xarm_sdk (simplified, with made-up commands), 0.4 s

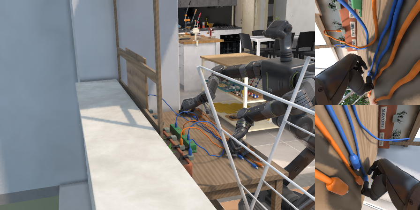R 481 -409 8, -1 -74 -67, 100 -1 0, 12, tips 18 28 106, 18 66 108, 6 43 74, -10 40 66, -22 39 59. L 473 334 9, -3 75 -66, -100 -4 1, 11, tips 18 -28 106, 18 -65 108, 6 -44 74, -10 -40 66, -21 -39 59. Base. Camera 1185 1647 685, -23 -93 -27, -97 25 -4
right.set_servo_cartesian([481.0, -408.9, 8.2, -179.7, 48.1, 89.4])
right.set_gripper_position(102)
right.move_thumb(17.7, 28.1, 106.2)
right.move_index(17.6, 65.8, 108.0)
right.move_middle(6.1, 43.5, 73.7)
right.move_ring(-9.9, 40.1, 66.1)
right.move_little(-21.7, 39.4, 59.4)
left.set_servo_cartesian([473.5, 333.8, 8.9, 179.5, 48.5, -88.1])
left.set_gripper_position(98)
left.move_thumb(17.6, -28.4, 106.1)
left.move_index(17.7, -65.4, 107.5)
left.move_middle(6.3, -43.6, 74.1)
left.move_ring(-10.3, -40.2, 65.9)
left.move_little(-21.4, -38.7, 59.4)
base.move(0.0, 0.0, 0.0)

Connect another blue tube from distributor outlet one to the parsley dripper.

right.set_servo_cartesian([501.5, -407.8, 3.1, -179.8, 48.0, 89.4])
right.set_gripper_position(106)
right.move_thumb(18.1, 28.3, 106.2)
right.move_middle(6.3, 43.4, 73.9)
right.move_ring(-9.9, 40.2, 65.9)
right.move_little(-21.5, 38.7, 58.6)
left.set_servo_cartesian([494.4, 333.2, 4.4, 179.6, 48.4, -88.1])
left.set_gripper_position(100)
left.move_thumb(17.6, -28.7, 106.0)
left.move_middle(6.3, -43.9, 73.7)
left.move_ring(-10.3, -40.2, 66.1)
left.move_little(-20.6, -38.8, 59.3)
base.move(0.1, -0.1, 0.0)
